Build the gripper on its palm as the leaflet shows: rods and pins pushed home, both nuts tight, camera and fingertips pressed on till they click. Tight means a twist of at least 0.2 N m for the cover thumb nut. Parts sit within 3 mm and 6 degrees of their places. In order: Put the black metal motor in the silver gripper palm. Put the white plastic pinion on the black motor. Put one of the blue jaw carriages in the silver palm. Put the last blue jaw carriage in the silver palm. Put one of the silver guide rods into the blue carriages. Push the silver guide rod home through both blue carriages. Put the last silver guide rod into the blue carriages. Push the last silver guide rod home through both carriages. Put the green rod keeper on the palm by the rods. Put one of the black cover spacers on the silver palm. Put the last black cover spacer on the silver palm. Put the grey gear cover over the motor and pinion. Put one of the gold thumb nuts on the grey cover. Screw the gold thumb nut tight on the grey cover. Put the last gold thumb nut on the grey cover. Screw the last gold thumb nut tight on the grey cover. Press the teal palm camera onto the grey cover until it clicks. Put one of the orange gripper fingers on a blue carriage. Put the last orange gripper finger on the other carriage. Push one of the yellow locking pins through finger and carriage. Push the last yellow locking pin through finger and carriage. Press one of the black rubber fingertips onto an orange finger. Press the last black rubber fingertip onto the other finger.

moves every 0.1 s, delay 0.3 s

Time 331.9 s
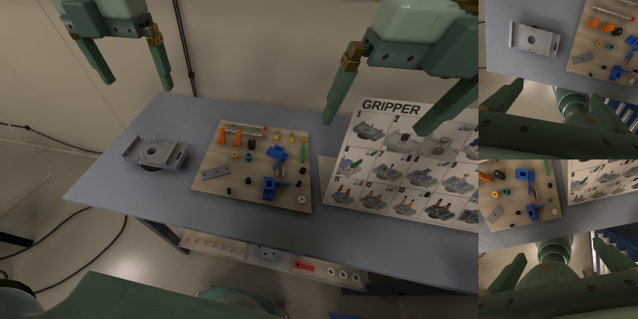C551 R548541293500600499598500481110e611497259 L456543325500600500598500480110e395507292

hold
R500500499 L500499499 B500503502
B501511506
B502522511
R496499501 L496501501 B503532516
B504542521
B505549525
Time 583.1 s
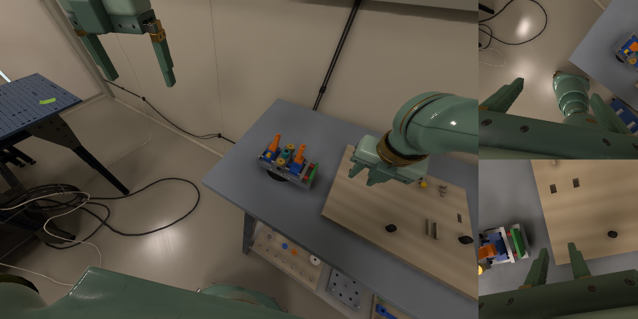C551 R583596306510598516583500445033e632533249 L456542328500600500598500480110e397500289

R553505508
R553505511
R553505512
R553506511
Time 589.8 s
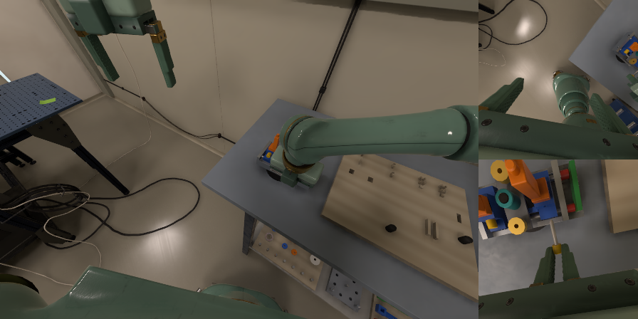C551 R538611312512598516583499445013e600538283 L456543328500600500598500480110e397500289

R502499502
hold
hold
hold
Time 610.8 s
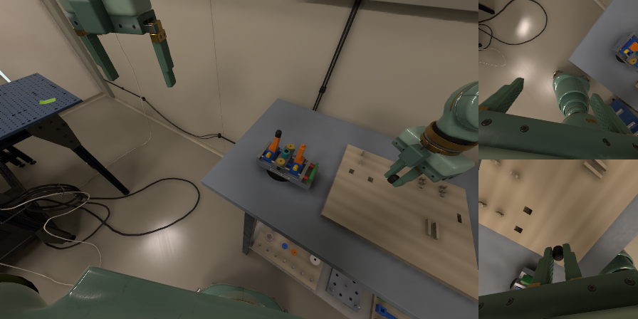C551 R597594306500600498524498403017e633527245 L456542328500600500598500480110e397500289

R455486524500481500500
R456486524501481500500
R457487523501482500500
R458490523500482500500
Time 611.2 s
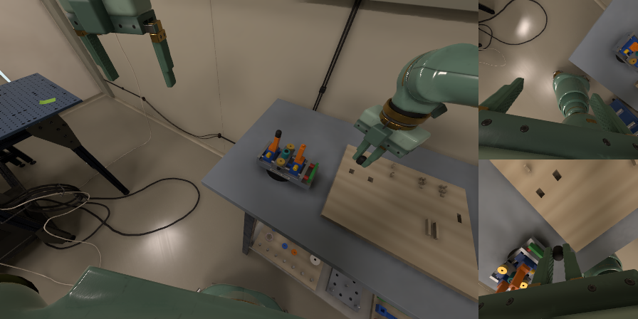C551 R578588316500600498549499413017e623523261 L456542328500600500598500480110e397500289

R461494521500482500500
R466499518501484501500
R477505512501488501500
R489511506501493500500
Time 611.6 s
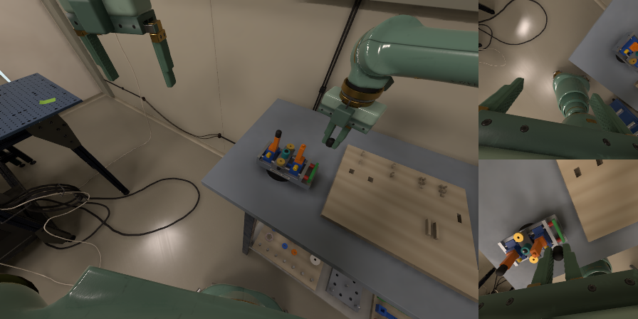C551 R560583326501600498571498430017e609521275 L456542328500600500598500480110e397500289

R497513502501497500500
R500511500
R500506500
R500502499
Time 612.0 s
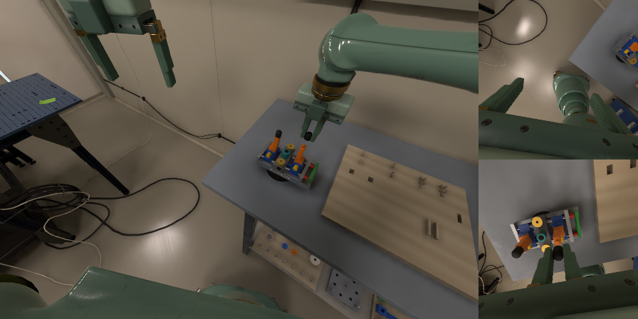C551 R549585332501600499583499444017e600523281 L456542328500600500598500480110e397500289

hold
hold
hold
R500504500500499500500
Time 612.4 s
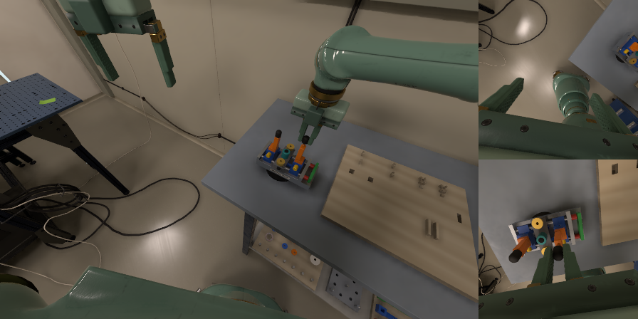C551 R549588332500600499583499445017e600525282 L456542328500600500598500480110e397500289

R500508500
R501509499
R501508499
R500508499
R500510500
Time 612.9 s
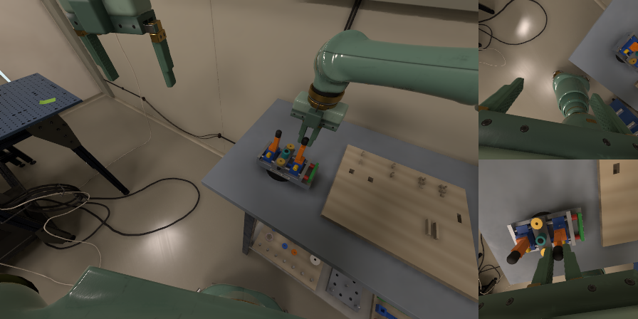C551 R549590332500600499584499445017e600527282 L456542328500600500598500480110e397500289

R500510500
hold
R500506499
hold
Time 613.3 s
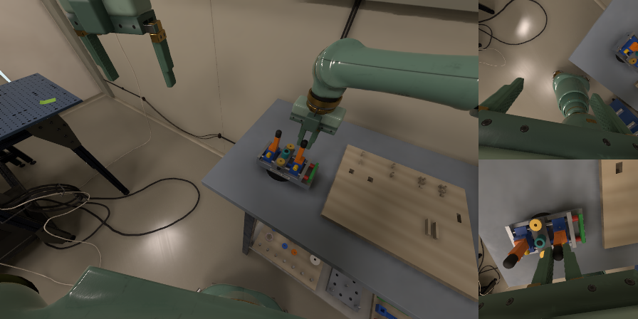C551 R549593333500600500584499445017e600528282 L456542328500600500598500480110e397500290

hold
R501504499
R501502499
R500499499
R500497499
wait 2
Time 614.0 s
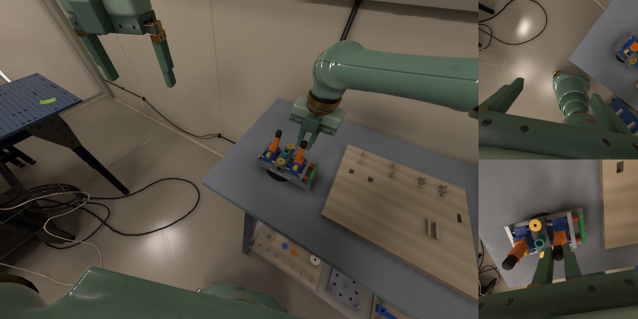C551 R549593332500600499584500445017e601529282 L456542328500600500598500480110e397500289

hold
R500500500
R500501500500500500514
R500501500500500500508
hold
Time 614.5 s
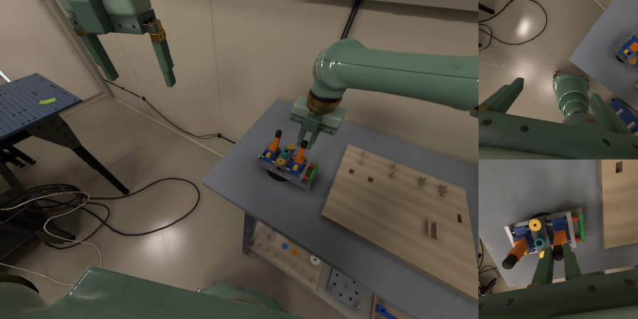C551 R549593332500600499584499445017e600528282 L456542328500600500598500480110e397500289

R500500499
R500498499
R500492499
R499484499
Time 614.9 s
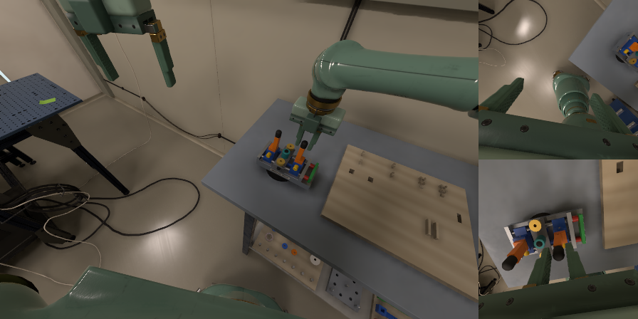C551 R549593332500600499584499445025e600528282 L456542328500600500598500480110e397500289

R497476497
R495469494
R492462489
R490459486500500500540
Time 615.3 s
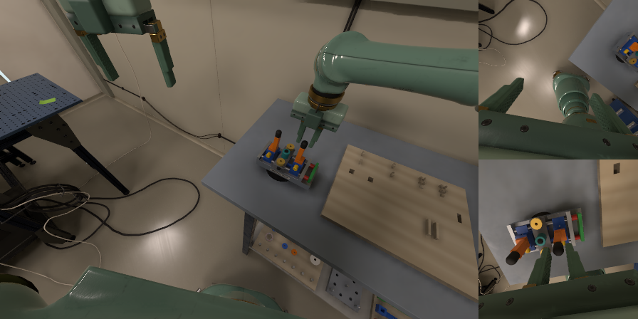C551 R549589332500600499584499445025e600527282 L456542328500600500598500480110e397500289

R491465488500500501540
R493476492499500500540
R497488496499500500540
R499497498500500500540
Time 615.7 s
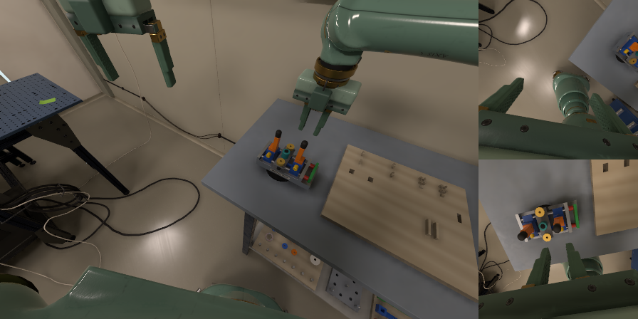C551 R546575328500600500584500445027e600517280 L456542328500600500598500480110e397500289

R500500499500500500513
hold
hold
hold
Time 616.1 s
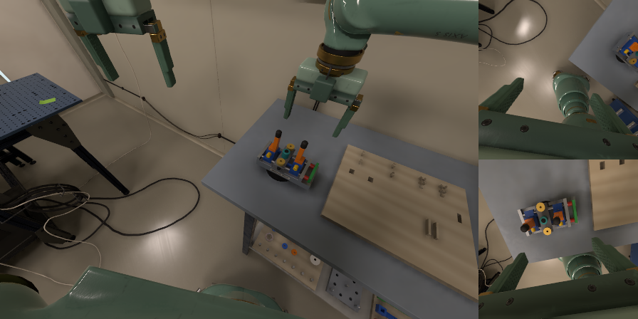C551 R544569326500600499584500445110e599512279 L456542328500600500598500480110e397500289

hold
hold
hold
hold
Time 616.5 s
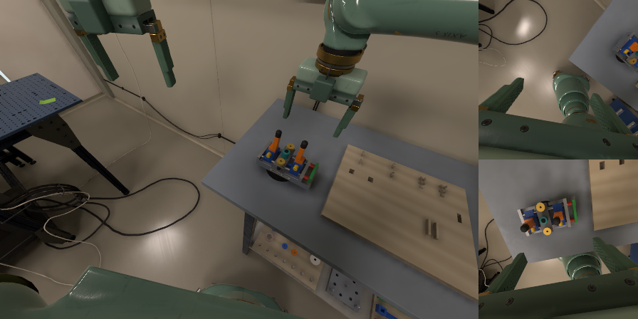C551 R544569326500600499584499445110e599512279 L456542328500600500598500480110e397500289

hold
hold
hold
hold
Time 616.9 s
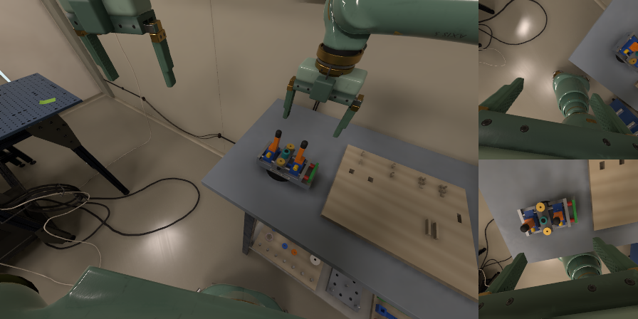C551 R544569326500600499584499445110e599512279 L456542328500600500598500480110e397500289

done
